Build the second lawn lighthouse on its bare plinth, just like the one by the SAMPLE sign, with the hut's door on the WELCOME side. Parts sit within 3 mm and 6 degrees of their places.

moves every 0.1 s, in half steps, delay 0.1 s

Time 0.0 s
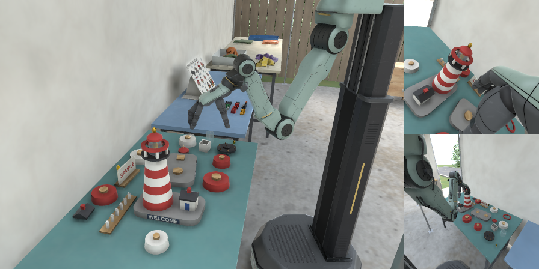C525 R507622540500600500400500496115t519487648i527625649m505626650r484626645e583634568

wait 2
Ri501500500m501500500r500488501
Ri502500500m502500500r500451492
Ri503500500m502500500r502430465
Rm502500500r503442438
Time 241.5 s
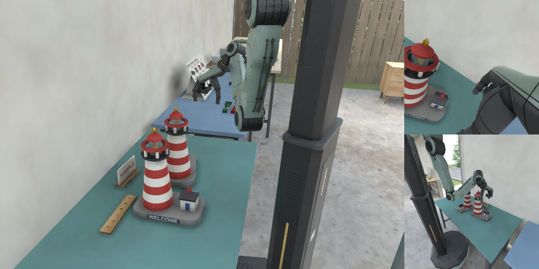C525 R504619609499600500405499530061t520501649i519610650m508553589r487549580e544613536

hold
Ri501501500m500500501
Rt500496500i503505501m499501514
Rt500491500i507509501m498511537
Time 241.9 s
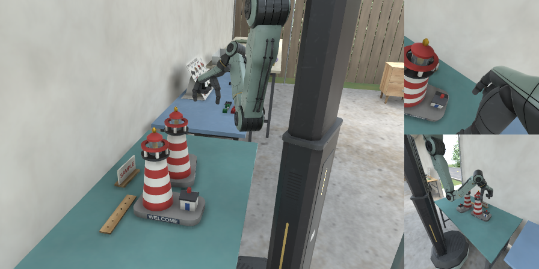C525 R504619609500600500405500530061t520502649i520611650m508553590r487549580e544613536

Rt500488499i507508500m499545554
Rt500490499i508509499m501569543
Rm502559520
Rm502527501
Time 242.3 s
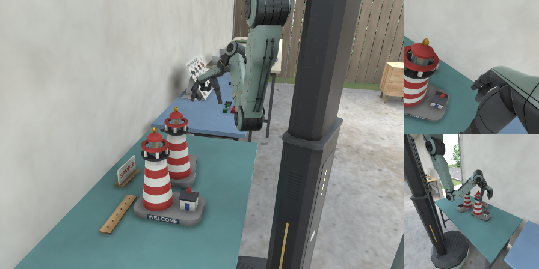C525 R504619609500600500405500530100t519489648i528621650m506594647r487549580e544613536

Rm501509499
hold
hold
hold
R500492500e500490500
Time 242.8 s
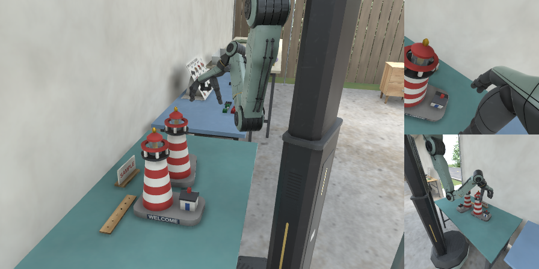C525 R504619609500600500405500530115t519487648i531625649m508625650r487549580e544613536

R500478500e500478500
R500472500e500472500
R500480500e500478497
hold
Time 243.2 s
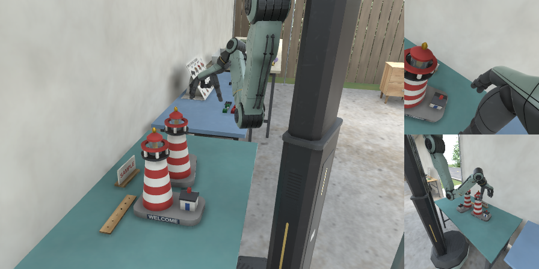C525 R504616609500600500405500530115t519487648i531625649m508625650r487549580e544610536

hold
hold
hold
hold
hold
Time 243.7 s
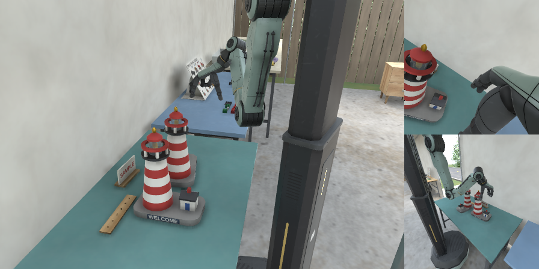C525 R504615609500600500405500530115t519487648i531625649m508625650r487549580e544608536

R481488487500506500500t500501500i500499500
R460478471500514500500
R438482453500522500500
R424488441500524500500
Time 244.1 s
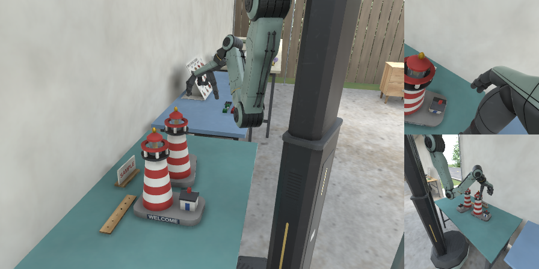C525 R498612605500600500407500537115t520488648i531624649m508625650r487549580e543609534

R422488432500518500500
R429482427500512500500
R444472424500498500500
R456464422501484502500
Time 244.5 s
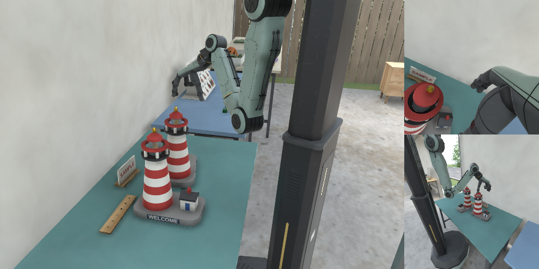C525 R483609591501600500412501548115t519488648i531624649m508625650r487549580e541610525

R458474421498474501500
R460492424498472501500
R470516445498480501500
R484532469497488500500
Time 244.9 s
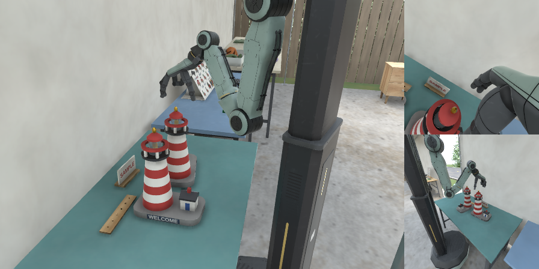C525 R473604573500600501405500533115t519488648i531624649m508625650r487549580e539610523

R494524489
R499508498498498501500
hold
R500500500
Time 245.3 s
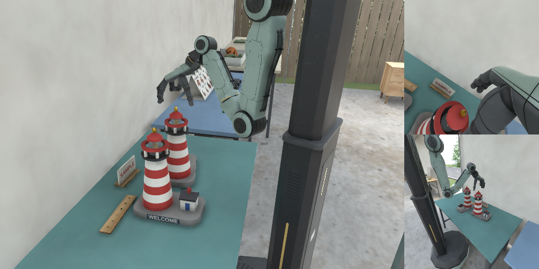C525 R471608570501600500404501529115t519488648i531624649m508625650r487549580e542611520

hold
hold
hold
hold
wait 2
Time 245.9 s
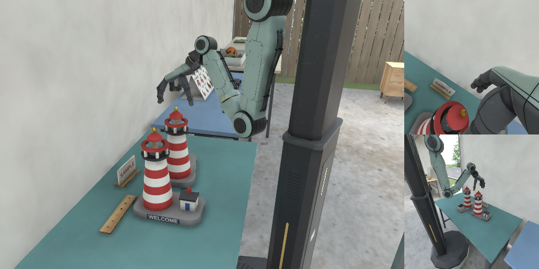C525 R471608570500600500404500529115t519488648i531624649m508625650r487549580e542611520

hold
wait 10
R500522500
R500544500501500502500
R500552500
